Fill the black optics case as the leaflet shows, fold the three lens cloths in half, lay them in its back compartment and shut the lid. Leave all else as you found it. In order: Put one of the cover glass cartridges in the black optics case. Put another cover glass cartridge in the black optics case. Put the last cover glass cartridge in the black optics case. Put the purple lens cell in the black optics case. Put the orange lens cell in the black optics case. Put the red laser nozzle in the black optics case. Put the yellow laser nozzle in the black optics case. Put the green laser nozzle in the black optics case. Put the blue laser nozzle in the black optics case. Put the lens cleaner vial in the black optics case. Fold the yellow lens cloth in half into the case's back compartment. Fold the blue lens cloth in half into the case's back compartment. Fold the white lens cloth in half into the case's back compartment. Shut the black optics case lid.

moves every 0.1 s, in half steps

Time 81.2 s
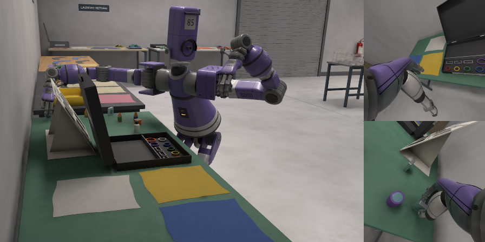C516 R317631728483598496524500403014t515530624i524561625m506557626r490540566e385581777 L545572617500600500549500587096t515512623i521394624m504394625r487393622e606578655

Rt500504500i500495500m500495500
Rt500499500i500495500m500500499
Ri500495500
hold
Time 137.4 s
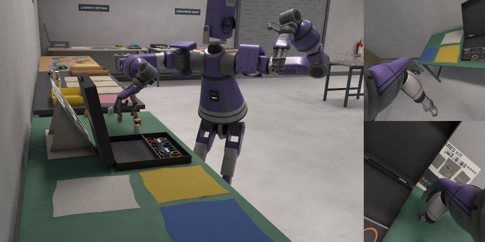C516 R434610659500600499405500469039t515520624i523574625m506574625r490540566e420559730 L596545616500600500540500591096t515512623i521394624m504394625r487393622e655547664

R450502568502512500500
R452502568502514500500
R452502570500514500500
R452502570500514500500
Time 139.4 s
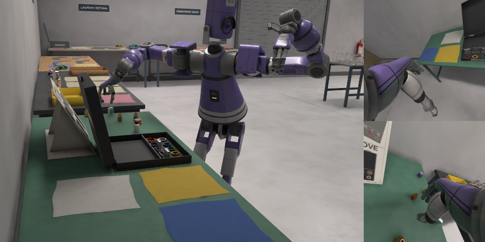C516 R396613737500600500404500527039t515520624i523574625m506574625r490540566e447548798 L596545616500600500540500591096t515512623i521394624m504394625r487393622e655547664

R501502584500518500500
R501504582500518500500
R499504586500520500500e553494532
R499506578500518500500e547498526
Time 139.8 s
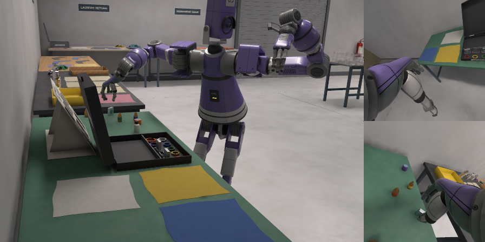C516 R397614755500600500408500540039t515520624i523574625m506574625r490540566e459546806 L596545616500600500540500591096t515512623i521394624m504394625r487393622e655547664

R500514560500514500500e533500517
R499522540502510500500
R501526520
R500526506500502500500
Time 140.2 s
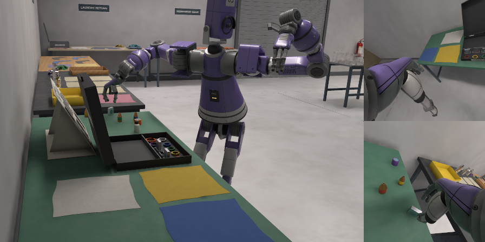C516 R397618762500600500411500546039t515520624i523574625m506574625r490540566e463546808 L596545616500600500540500591096t515512623i521394624m504394625r487393622e655547664

R500516500
hold
hold
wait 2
R498504500
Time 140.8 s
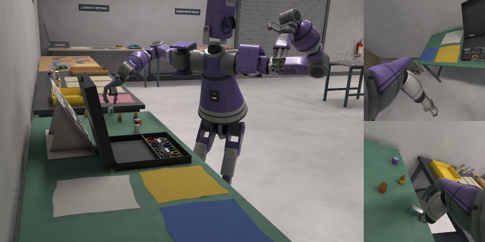C516 R397620762500600500411500546039t515520624i523574625m506574625r490540566e463547808 L596545616500600500540500591096t515512623i521394624m504394625r487393622e655547664

R498508500
R498512500
R496516500500498500500
R496520500
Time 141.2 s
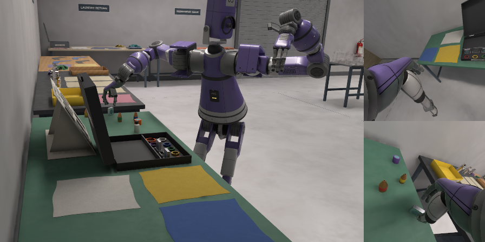C516 R396623762500600500411500545039t515520624i523574625m506574625r490540566e462547808 L596545616500600500540500591096t515512623i521394624m504394625r487393622e655547664

R496522500
R498524500
R498524500
R500522500
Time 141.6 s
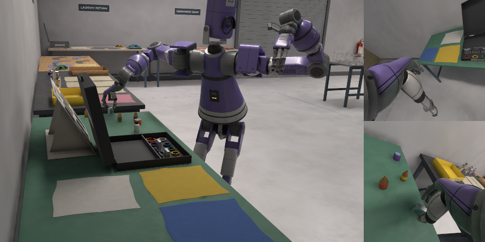C516 R395628762500600500411500545039t515520624i523574625m506574625r490540566e460548807 L596545616500600500540500591096t515512623i521394624m504394625r487393622e655547664

R500518500
R500514500e498508500
R500510500e500510500
R500506500
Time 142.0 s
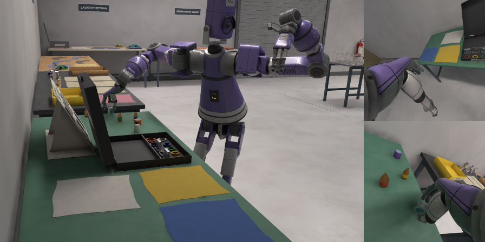C516 R395631762500600500411500545039t515520624i523574625m506574625r490540566e459550806 L596545616500600500540500591096t515512623i521394624m504394625r487393622e655547664

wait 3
Rt500503500i500498500m500497500
Rt500506500i500496500m500495500
hold
Rt500505500i500496500m500495500
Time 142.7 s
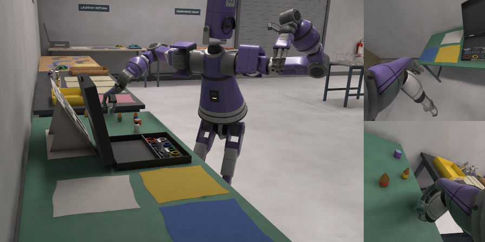C516 R395631762500600500411500545031t515525624i523571625m506570625r490540566e459550806 L596545616500600500540500591096t515512623i521394624m504394625r487393622e655547664

Rt500504500i500497500m500495500
Rt500504500i500497500m500495500
Rt500504500i500497500m500495500
Rt500504500i500497500m500495500
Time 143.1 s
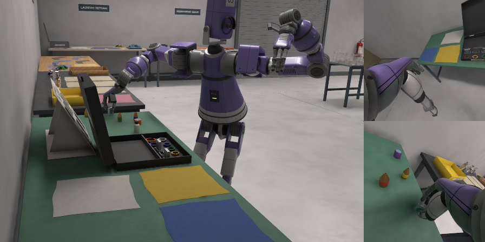C516 R395631762500600500411500545021t515529624i523567625m506564625r490540566e459550806 L596545616500600500540500591096t515512623i521394624m504394625r487393622e655547664

Rt500504500i500497500m500495500
Rt500504500i500497500m500495500
Rt500504500i500497500m500495500
Rt500504500i500497500m500495500
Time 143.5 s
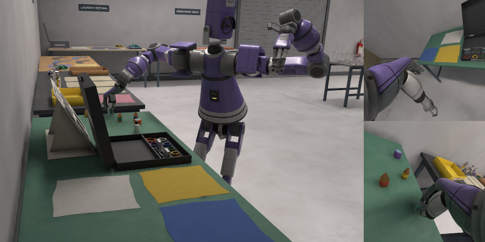C516 R395631762500600500411500545013t515533625i523563625m506558626r490540566e459550806 L596545616500600500540500591096t515512623i521394624m504394625r487393622e655547664

Rt500499500i500496501m500500499
Rm500501499
Ri500495500
Ri500493499
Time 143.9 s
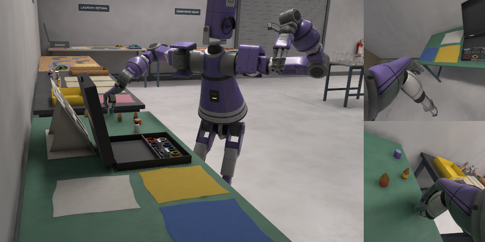C516 R395631762500600500411500545012t515532625i523559626m506559625r490540566e459550806 L596545616500600500540500591096t515512623i521394624m504394625r487393622e655547664

hold
Rt500502499i500499499
Rt501509498i499499499m500498499r500500499
Rt502514496i499497498m499495498r500500497
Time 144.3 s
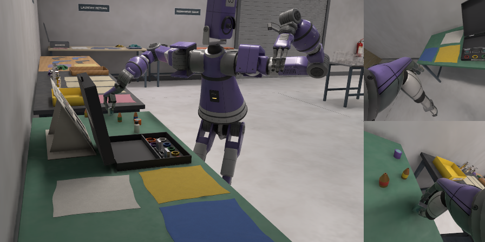C516 R395631762500600500411500545010t515533624i524557625m507558625r490540566e459550806 L596545616500600500540500591096t515512623i521394624m504394625r487393622e655547664

Rt502516496i499494498m499494498
Rt501513496i499492498r500500497
Rm500494497r500500497
Ri498492497
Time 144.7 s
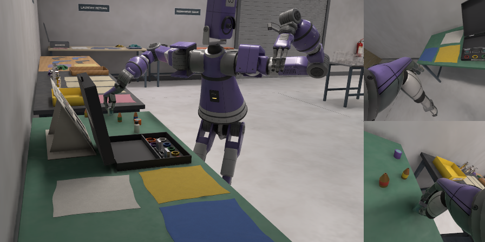C516 R395631762500600500411500545007t515535624i524557626m506558625r490540562e459550806 L596545616500600500540500591096t515512623i521394624m504394625r487393622e655547664

Rr500500497
Rr500501497
hold
hold
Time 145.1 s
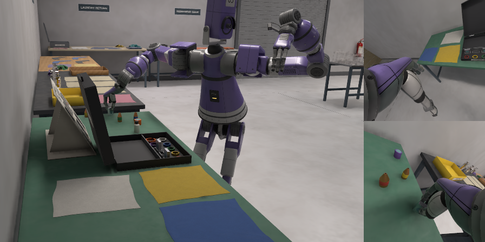C516 R395631762500600500411500545007t515535624i523556625m506558624r490541558e459550806 L596545616500600500540500591096t515512623i521394624m504394625r487393622e655547664

Rr500501498
hold
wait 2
R500488500
R500474500
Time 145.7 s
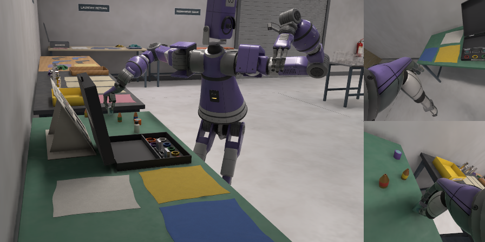C516 R395629762500600500411500545007t515535624i523556625m506558624r490542556e459550806 L596545616500600500540500591096t515512623i521394624m504394625r487393622e655547664

R500460500
R502448498500498500500
R502440494
R499440484500496500500e506488502
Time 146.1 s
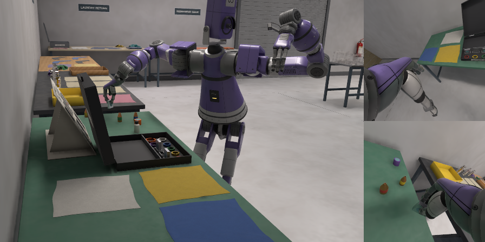C516 R396617761500600500410500544007t515535624i523556625m506558624r490542556e462546808 L596545616500600500540500591096t515512623i521394624m504394625r487393622e655547664

R499452466500492500500e492496494
R500466448500488500500e478500487
R502482432500486498500e463502481
R501490424500484500500e453506472
